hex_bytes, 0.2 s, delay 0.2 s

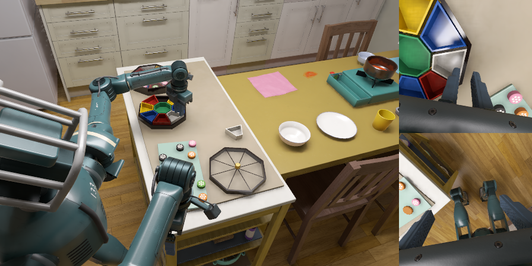R -20 684 367, 0 100 0, -18 0 -98, 110. L -44 853 1005, 0 100 1, 73 0 -68, 20. Base. Camera 937, 4 70 72, 100 -5 0

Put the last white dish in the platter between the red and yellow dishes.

80080080080080080000098DA108067FA7FC91ED21800800800
